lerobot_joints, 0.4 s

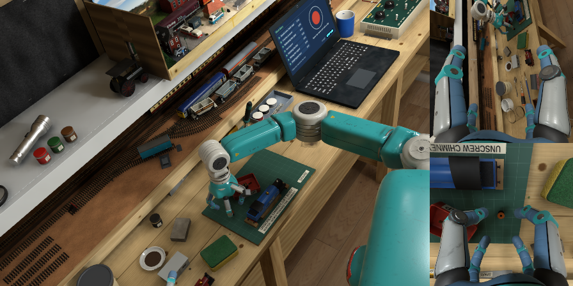R joints 81 39 -64 74 -95 95 -160, 550 -174 65, -1 0 -100, 87 50 -1, 57, tips 0 -35 123, 35 0 123, 0 35 123, -35 0 123. L joints 52 70 0 107 -68 81 -125, 446 269 347, 39 -76 -52, -91 -24 -34, 126, tips 0 73 123, 73 0 123, 0 -73 123, -73 0 123. Torso joints 438. Base. Camera 84 495 1090, 41 -60 -68, -90 -38 -20
{"right_j1.pos": 80.6, "right_j2.pos": 38.9, "right_j3.pos": -63.8, "right_j4.pos": 73.9, "right_j5.pos": -94.7, "right_j6.pos": 95.2, "right_j7.pos": -159.9, "right_grip.pos": 45, "right_thumb_x.pos": 0.0, "right_thumb_y.pos": -35.4, "right_thumb_z.pos": 123.4, "right_index_x.pos": 34.9, "right_index_y.pos": 0.0, "right_index_z.pos": 123.0, "right_middle_x.pos": 0.0, "right_middle_y.pos": 35.1, "right_middle_z.pos": 122.9, "right_ring_x.pos": -35.4, "right_ring_y.pos": 0.0, "right_ring_z.pos": 123.0, "left_j1.pos": 51.7, "left_j2.pos": 69.9, "left_j3.pos": 0.3, "left_j4.pos": 107.0, "left_j5.pos": -67.7, "left_j6.pos": 80.8, "left_j7.pos": -125.3, "left_grip.pos": 100, "left_thumb_x.pos": 0.0, "left_thumb_y.pos": 72.7, "left_thumb_z.pos": 123.1, "left_index_x.pos": 72.8, "left_index_y.pos": 0.0, "left_index_z.pos": 123.1, "left_middle_x.pos": 0.0, "left_middle_y.pos": -72.8, "left_middle_z.pos": 123.1, "left_ring_x.pos": -72.8, "left_ring_y.pos": 0.0, "left_ring_z.pos": 123.1, "t1.pos": 438.4, "forward.pos": 0.0, "left.pos": 0.0, "turn_left.pos": 0.0}

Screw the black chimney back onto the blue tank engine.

{"right_j1.pos": 79.0, "right_j2.pos": 38.8, "right_j3.pos": -64.5, "right_j4.pos": 74.6, "right_j5.pos": -95.7, "right_j6.pos": 93.5, "right_j7.pos": -159.5, "right_grip.pos": 27, "right_thumb_x.pos": 0.0, "right_thumb_y.pos": -22.3, "right_thumb_z.pos": 123.4, "right_index_x.pos": 22.5, "right_index_y.pos": 0.0, "right_index_z.pos": 123.0, "right_middle_x.pos": 0.0, "right_middle_y.pos": 23.1, "right_middle_z.pos": 122.9, "right_ring_x.pos": -23.0, "right_ring_y.pos": 0.0, "right_ring_z.pos": 123.0, "left_j1.pos": 51.7, "left_j2.pos": 69.9, "left_j3.pos": 0.3, "left_j4.pos": 107.0, "left_j5.pos": -67.7, "left_j6.pos": 80.8, "left_j7.pos": -125.3, "left_grip.pos": 100, "left_thumb_x.pos": 0.0, "left_thumb_y.pos": 72.7, "left_thumb_z.pos": 123.1, "left_index_x.pos": 72.8, "left_index_y.pos": 0.0, "left_index_z.pos": 123.1, "left_middle_x.pos": 0.0, "left_middle_y.pos": -72.8, "left_middle_z.pos": 123.1, "left_ring_x.pos": -72.8, "left_ring_y.pos": 0.0, "left_ring_z.pos": 123.1, "t1.pos": 438.4, "forward.pos": -0.1, "left.pos": 0.0, "turn_left.pos": 0.0}
